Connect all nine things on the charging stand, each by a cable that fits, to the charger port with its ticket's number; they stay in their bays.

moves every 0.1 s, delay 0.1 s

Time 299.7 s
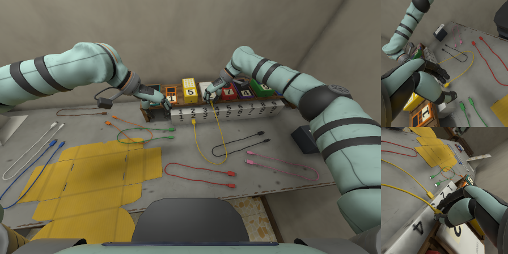C554 R523603361500600500403500478007t515529604i521548605m504548606e581555306 L472581320500600499402500483029t513481604i520440605m506440605e385543285 E500548

R501499503501504500500t502531484i495480490m500484491
R501499504501507500500t502532483m499483491
R501499504500507500500t501532483
R501499505500505500500
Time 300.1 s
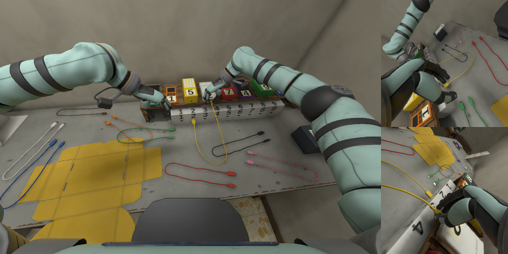C554 R523603362500600500401500484006t515529604i522548605m505548606e582555306 L472581320500600500402500483029t513481604i520440605m506440605e385543285 E500548

R501499506
R501499506500501500500
R502499505
R503499505t503533482i495482492m499482490
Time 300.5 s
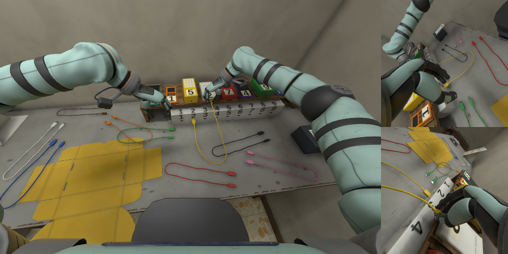C554 R523603362500600500401500487006t515529604i522548605m504548606e582555306 L472581320500600499402500483029t513481604i520440605m506440605e385543285 E500548

R501500505
R499500505
R499499504t501532482i501481491m498482489
hold
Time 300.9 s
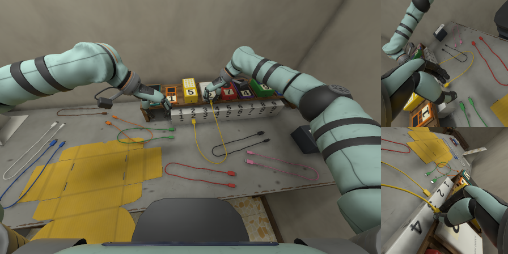C554 R523603363500600500401500486006t517529604i515548605m506548606e581555307 L472581321500600500402500483029t513481604i520440605m506440605e385543285 E500548

hold
hold
hold
R503500505501500500500
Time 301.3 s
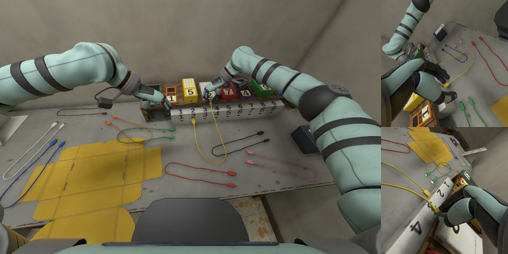C554 R522603363500600500401500486006t517530604i516549605m505547605e580555307 L472581321500600500402500483029t513481604i520440605m506440605e385543285 E500548

R505500506501498500500
R505499506500498500500
R505499506
R502499506500503500500
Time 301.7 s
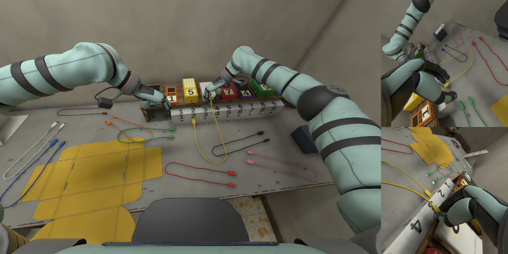C554 R523603363500600500402500483006t518531603i516550606m505548606e580555308 L472581321500600500402500483029t513481604i520440605m506440605e386543286 E500548

R498498506501506500500
R497498506501507500500
R497499507
R500499507500501500500
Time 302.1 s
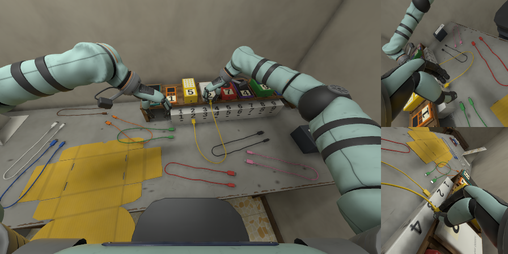C554 R522603364500600500401500488006t518530604i517549606m505548606e580555307 L472581321500600500402500483029t513481604i520440605m506440605e385543286 E500548

R503499507500498500500
hold
R501499507
hold
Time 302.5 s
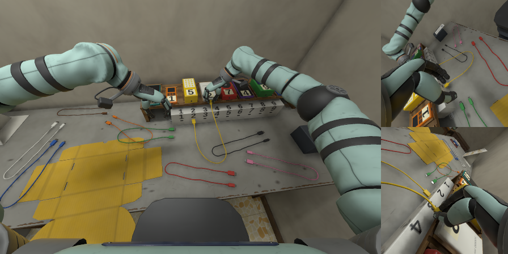C554 R523603364500600500401500485005t518530603i517549606m505548605e580556308 L472581321500600500402500483029t513481604i520440605m506440605e386543286 E500548

hold
R501499507501502499500
hold
hold
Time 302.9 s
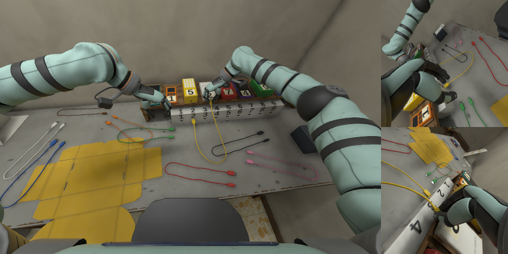C554 R522603364500600500401500485005t518530603i517549606m505548605e580556308 L472581321500600500402500483029t513481604i520440605m506440605e385543286 E500548

R503499508500500500500
R505500508500499500500
R505500508500499500500
R505499508
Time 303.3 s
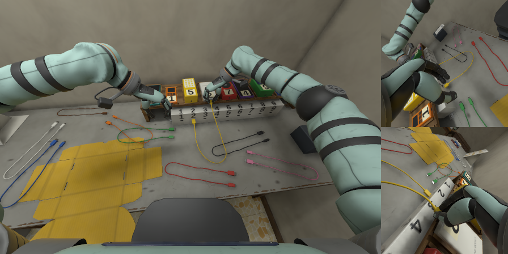C554 R523603364500600500401500483005t518531603i517550606m505548606e579556308 L472581321500600500402500483029t513481604i520440605m506440605e385543286 E500548

R502498508501503500500
R499498508501506500500
R498499508501507500500
R498499508
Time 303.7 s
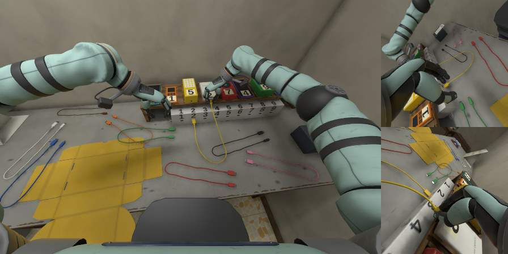C554 R523603364500600500401500485005t518531603i517550606m505549606e579556308 L472581321500600500402500483029t513481604i520440605m506440605e385543286 E500548

R500499509500501500500
R503500509500498500500
hold
R501499509
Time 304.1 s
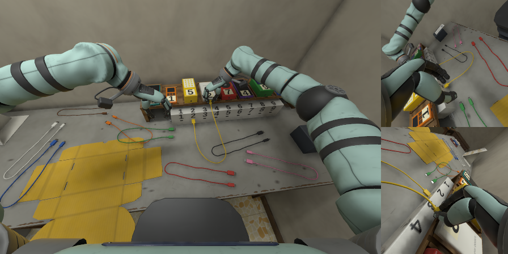C554 R523603364500600500401500484005t518531603i517550606m505549606e579556308 L472581321500600500402500483029t513481604i520440605m506440605e385543286 E500548

hold
hold
hold
hold
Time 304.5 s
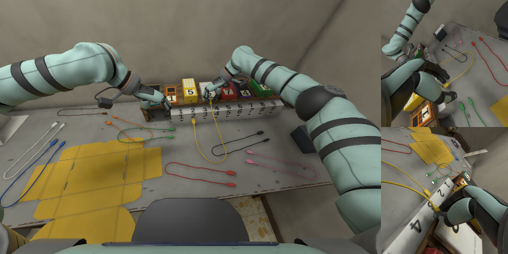C554 R523603364500600500401500484005t519531603i517550606m505549606e578556308 L472581321500600500402500483029t513481604i520440605m506440605e385543286 E500548

R502499504
R503499499
R503500496
R503499494500502500500
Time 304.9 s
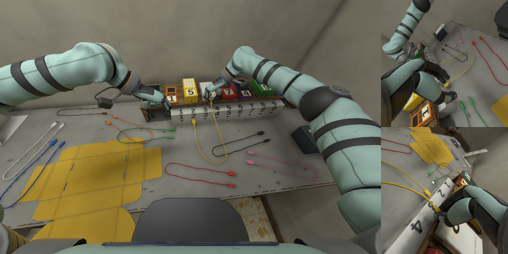C554 R523603362500600500401500485005t518531603i516550606m504549606e581556306 L472581320500600499402500483029t513481604i520440605m506440605e386543284 E500548

hold
hold
hold
hold
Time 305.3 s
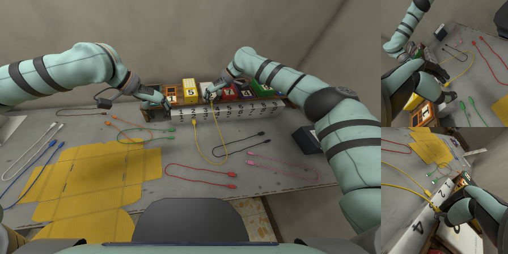C554 R523603360500600500401500486006t516531603i516550606m504549606e584555304 L472581320500600499402500483029t513481604i520440605m506440605e385542283 E500548

R502499498t501524488i501483493m500486492
R502499499t500509497i501495498m500495498
Rt500499500i499501500m501500500
Ri498502500m501501500
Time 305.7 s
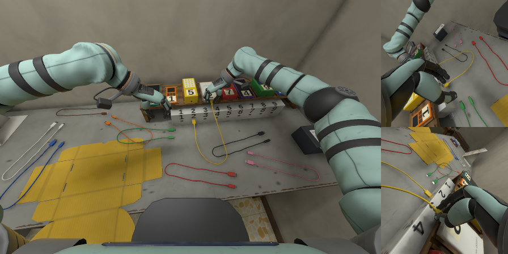C554 R523603361500600500401500486009t515529604i518551606m503550606e584555305 L472581320500600499402500483029t513481604i520440605m506440605e385542284 E500548

Rt501499500i498502500m501501500
Rt501499500i499502500m500502500
Rt500495500i499505500m500506500
Rt499493501i502505500m501507499
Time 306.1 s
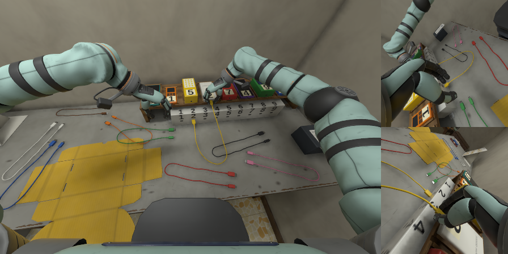C554 R524603361500600500401500486012t516528604i516554606m504552606e584555305 L472581320500600499402500483029t513481604i520440605m506440605e385542284 E500548

R501500496500501500500t498495500i503503499m501507498
R501501495500502500500
R501500496t498499500i502500500m502504500
Rm501499500
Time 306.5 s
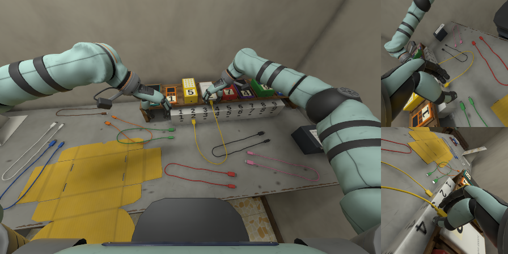C554 R524604360500600500401500488023t514522604i519557605m504559604e585556304 L472581320500600499402500483029t513481604i520440605m506440605e385542284 E500548

Rm501498501
hold
Rt500502500i501496499
Rt500504500i500494500m500495500
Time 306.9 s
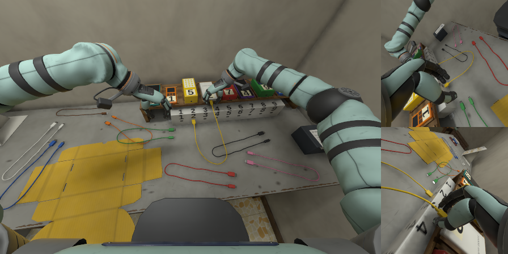C554 R524604360500600500401500488022t513522604i520557605m506558605e585556304 L472581320500600499402500483029t513481604i520440605m506440605e385542284 E500548

Rt500504500
Rt500504500i500495500m500495500
Rt500504500i500499500m500495500
Rm500495500
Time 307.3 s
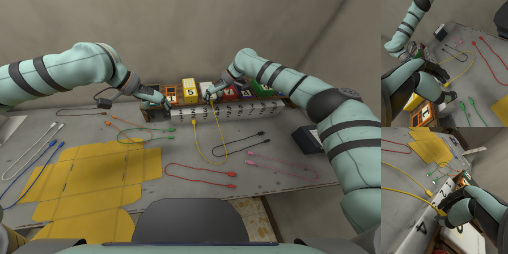C554 R524604360500600500401500488013t513526604i520552606m506553605e585556304 L472581320500600499402500483029t513481604i520440605m506440605e385542284 E500548

Rt499504500m500497500
Rt499500500i500498499m500499499
Rt501509497i499494498m499494497
Rt502518493i498490497m499490495
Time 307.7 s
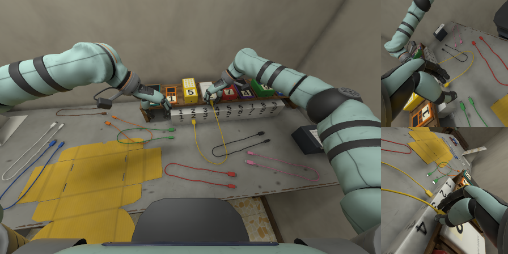C554 R524604360500600500401500488011t513528605i520551605m506552606e585556304 L472581320500600499402500483029t513481604i520440605m506440605e385542284 E500548

Rt503524489i498488496m499487494
hold
Rt502515494i499491497m499490496
Rt502515494m499489495
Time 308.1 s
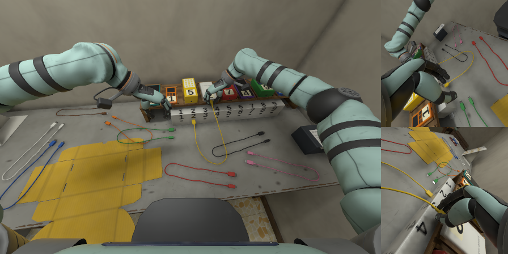C554 R524604360500600500401500488006t513531603i520549605m506551605e585556304 L472581320500600499402500483029t513481604i520440605m506440605e385542284 E500548

Rt502517493i498490496m499488494
Rt502520491i498489495m499487493
R501498500t503521490m499486493
hold
R501498501t503522490i497489496m499487494
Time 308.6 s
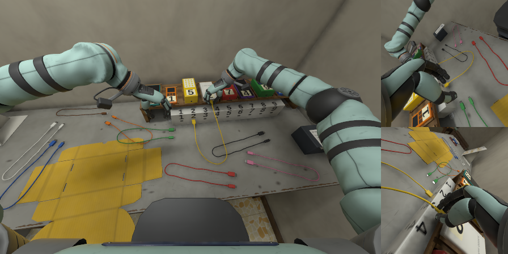C554 R524604360500600500401500488006t513531603i521548605m506551605e585556304 L472581320500600499402500483029t513481604i520440605m506440605e385542284 E500548

hold
hold
hold
R502499501t503528485i496485493m497483491
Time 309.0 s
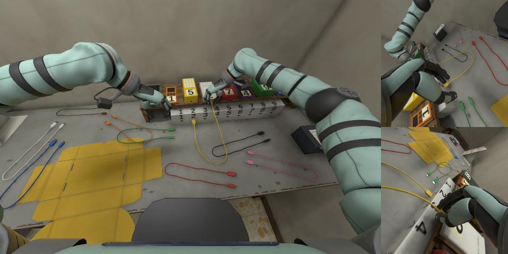C554 R524604360500600500401500488006t514531603i521549605m507551605e585556305 L472581320500600499402500483029t513481604i520440605m506440605e385542284 E500548

R502499502t503530484i496484493m497482491
R502499503t504530483i495483492m496481490
R502499503
R502499504
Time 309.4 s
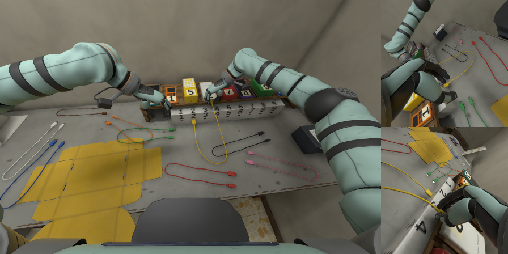C554 R524604361500600500401500487005t514532603i520549605m508551606e584556305 L472581320500600500402500483029t513481604i520440605m506440605e385543284 E500548

R502499506
R503499507
R504499508
R502499508
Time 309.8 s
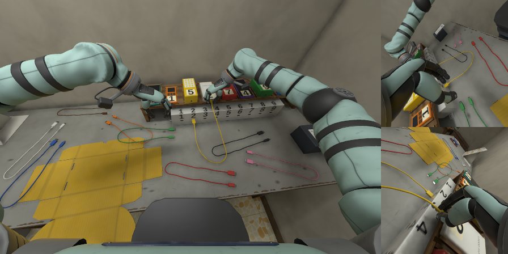C554 R524604362500600499401500487005t512533603i518549605m507552606e584556306 L472581321500600500402500483029t513481604i520440605m506440605e386543286 E500548

R499499507
hold
hold
hold
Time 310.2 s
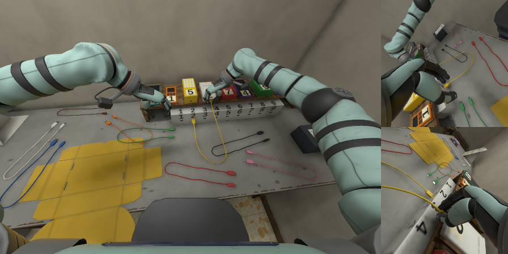C554 R524604362500600500401500487005t513533603i518549605m507551606e583556307 L472581321500600500402500483029t513481604i520440605m506440605e385543286 E500548

hold
R501499504
R501498501
R501498500
R501498498
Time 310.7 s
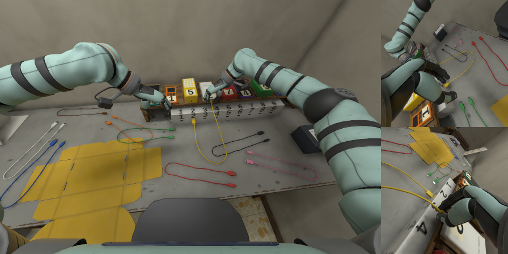C554 R524604360500600500401500487005t512532603i517549605m507551606e585556305 L472581321500600499402500483029t513481604i520440605m506440605e385543285 E500548

hold
hold
Rt505524489i500485494m497485493
Rt502509497i500495498m499495498
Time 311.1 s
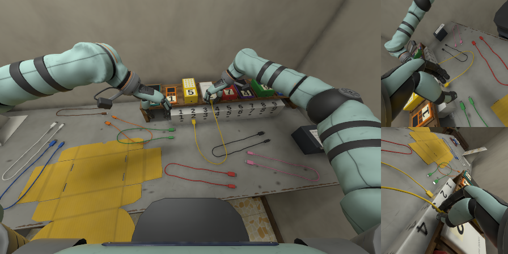C554 R524604359500600500401500487005t511532603i517549605m507551606e586556304 L472581320500600499402500483029t513481604i520440605m506440605e385542284 E500548

Rt500499500i500501500m501500500
Ri499502500m502501500
Rt501499500i499502500m501502500
Rt501498500i499502500
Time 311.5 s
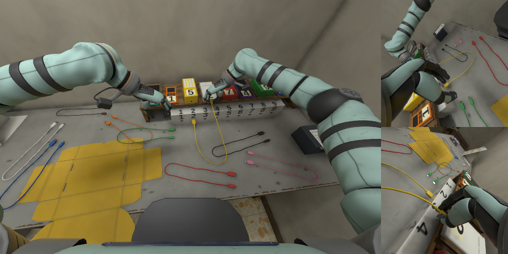C554 R524604359500600500401500488009t511530604i517551605m507553606e586556304 L472581320500600499402500483029t513481604i520440605m506440605e385542284 E500548

Rt501493500i499505500m500505499
Rt501490500i501510500m500506499
Rt501491501i502511500m499505499
Ri503505500m499502500
